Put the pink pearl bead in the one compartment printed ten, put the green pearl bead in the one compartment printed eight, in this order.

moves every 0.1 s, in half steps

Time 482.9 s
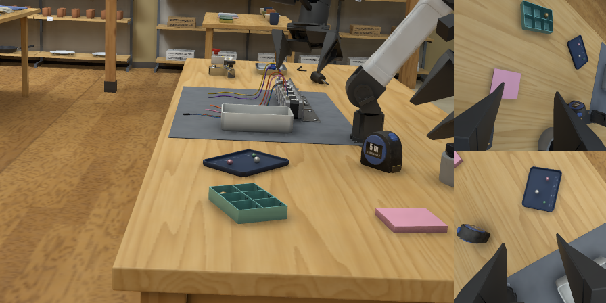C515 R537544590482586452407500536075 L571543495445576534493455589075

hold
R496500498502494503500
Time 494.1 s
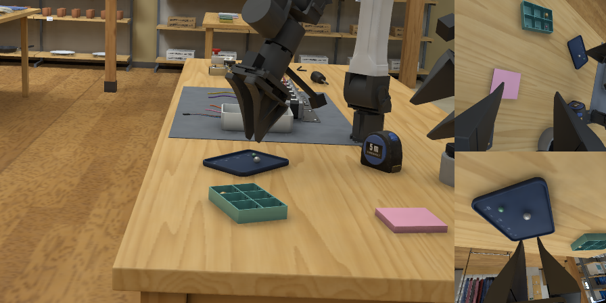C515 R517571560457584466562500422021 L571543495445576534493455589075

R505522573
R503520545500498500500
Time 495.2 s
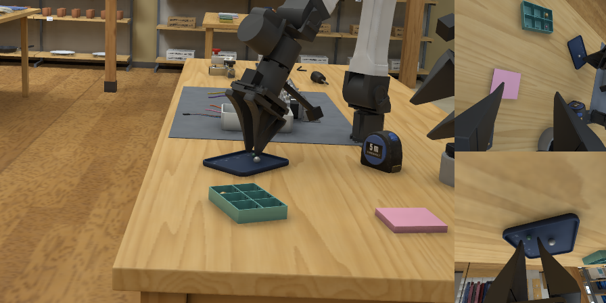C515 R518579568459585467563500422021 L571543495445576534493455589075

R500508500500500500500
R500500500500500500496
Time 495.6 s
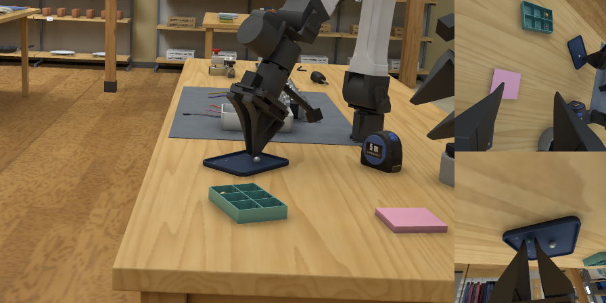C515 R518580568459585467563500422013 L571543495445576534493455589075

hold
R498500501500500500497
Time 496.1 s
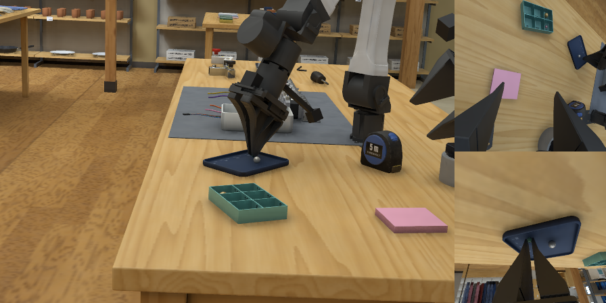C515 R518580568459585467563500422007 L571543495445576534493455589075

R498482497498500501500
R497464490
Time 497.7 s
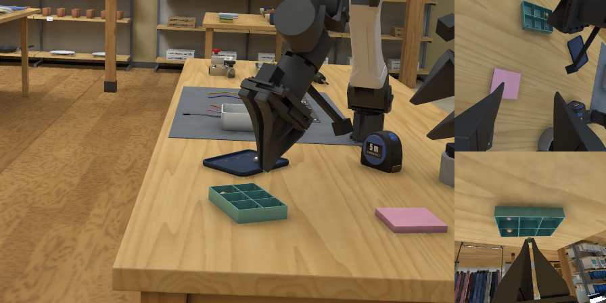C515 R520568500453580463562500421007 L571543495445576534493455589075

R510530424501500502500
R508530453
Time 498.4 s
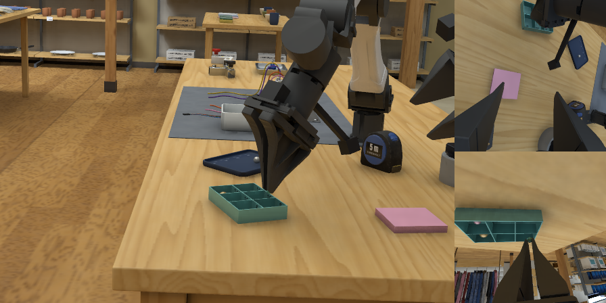C515 R521571491453580463562500421007 L571543495445576534493455589075

R497514502489504498500
R502534506494504495500
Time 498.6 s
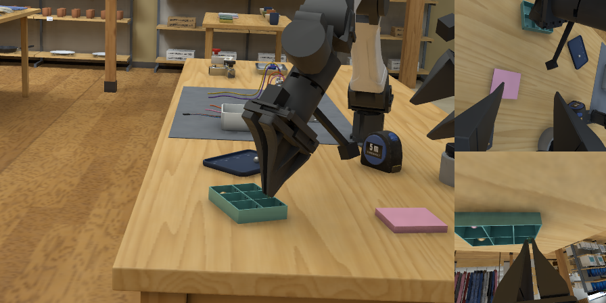C515 R520574491453579461561497421007 L571543495445576534493455589075

R499540506499502496500
R494530502
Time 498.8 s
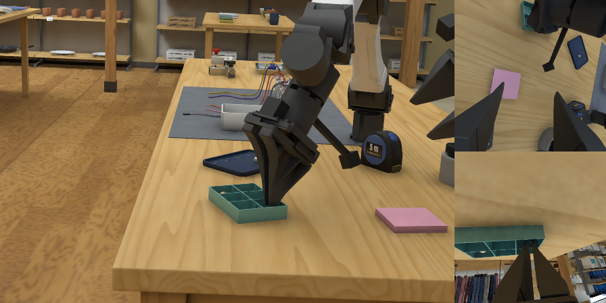C515 R521577492454580462561497421007 L571543495445576534493455589075

R494524499
R497526502
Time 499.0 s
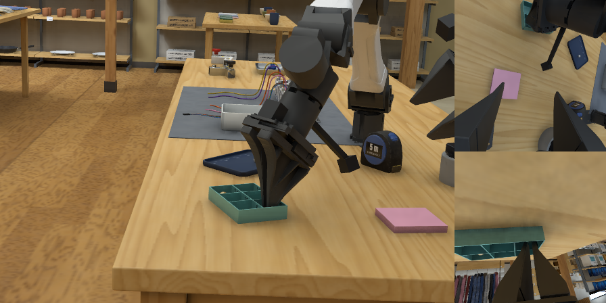C515 R520578491454579460561496421007 L571543495445576534493455589075

R497524507
hold
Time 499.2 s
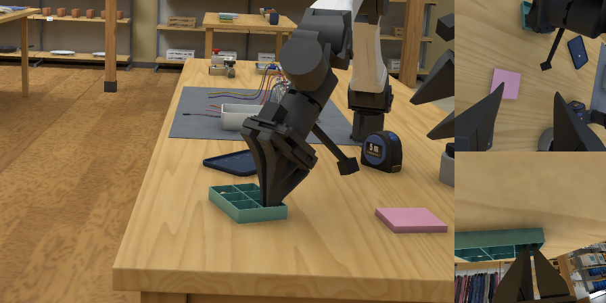C515 R520579491453579460560495420007 L571543495445576534493455589075

R499520506
hold
hold
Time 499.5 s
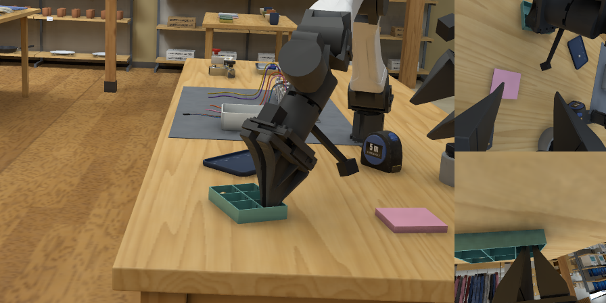C515 R520579492453579460560496420007 L571543495445576534493455589075

R498516504503500498506
hold
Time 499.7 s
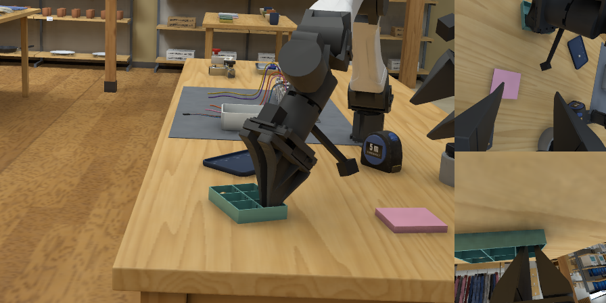C515 R520580492454579460560496420013 L571543495445576534493455589075

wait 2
R498500501502500499500
R497470500497500500500
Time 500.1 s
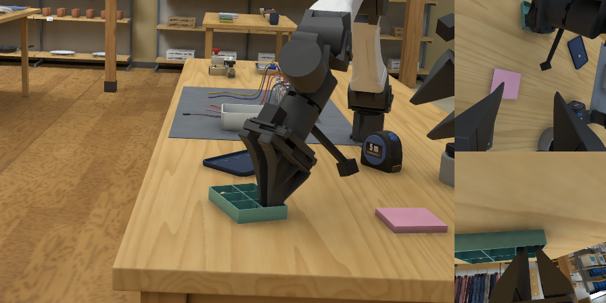C515 R520579491453579460560496420013 L571543495445576534493455589075

R500440503496502501500
R504412509
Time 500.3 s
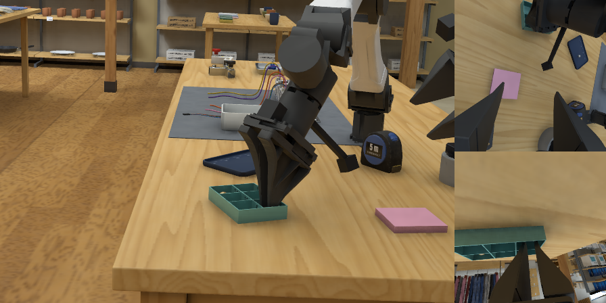C515 R521577492454579461560496420013 L571543495445576534493455589075

R510400527497500502540
R522406551497500502540
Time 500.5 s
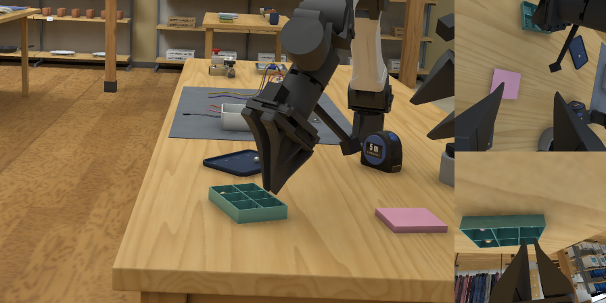C515 R522570494454580461560496420017 L571543495445576534493455589075

R527426562497500502540
R525452556497500502537
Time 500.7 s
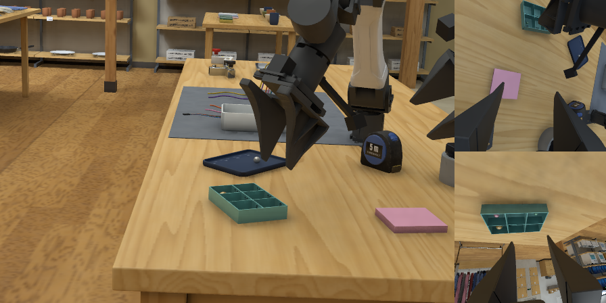C515 R524562500453579460560495420053 L571543495445576534493455589075

R521478539
R512492521
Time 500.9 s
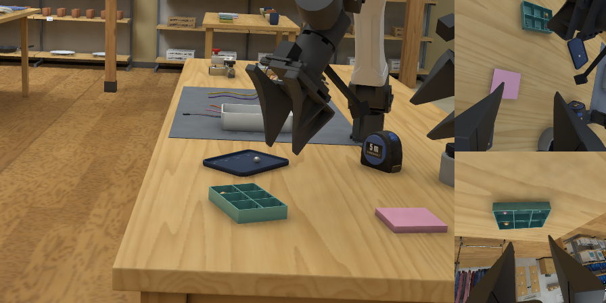C515 R526559504453579460561495421053 L571543495445576534493455589075

R506496508498502501500
hold
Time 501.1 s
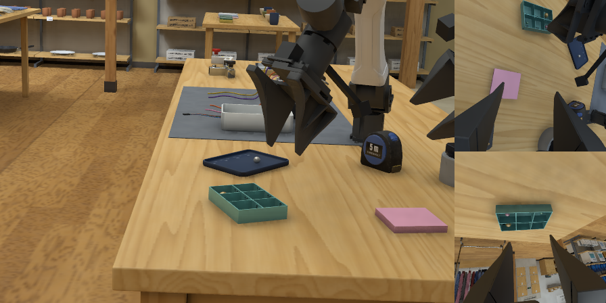C515 R526560505453579460560495420068 L571543495445576534493455589075

hold
hold
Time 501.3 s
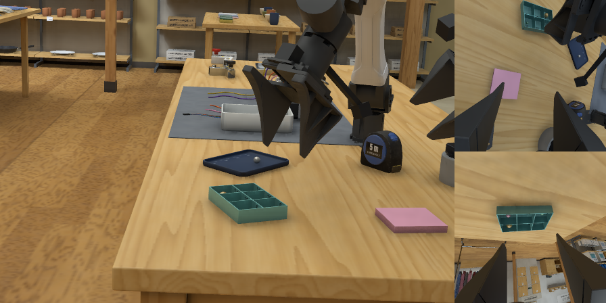C515 R526560505453579460560495420075 L571543495445576534493455589075

hold
hold
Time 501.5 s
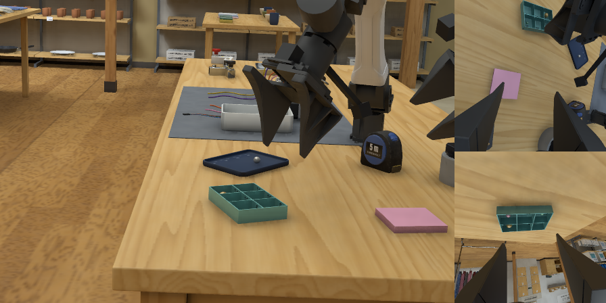C515 R526560505453579460560496420075 L571543495445576534493455589075

hold
hold
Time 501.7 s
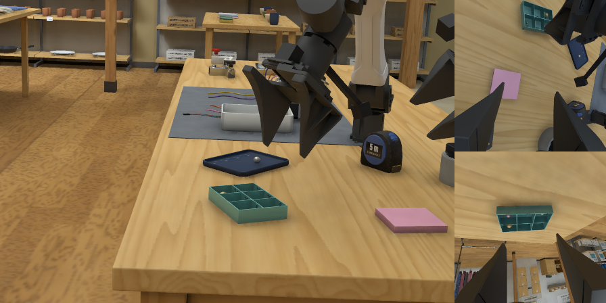C515 R526560505453579460560496420075 L571543495445576534493455589075

hold
hold
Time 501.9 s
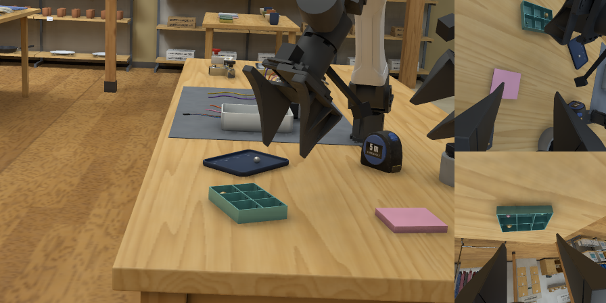C515 R526560505453579460560496420075 L571543495445576534493455589075

done
